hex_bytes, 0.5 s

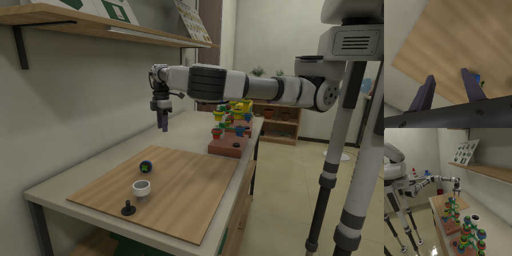R -123 272 871, 0 100 0, 47 0 -88, 47. Base. Camera 434, 0 30 95, 100 -1 0

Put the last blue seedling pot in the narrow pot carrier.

71C8F28F0854A6952D6DF800800800
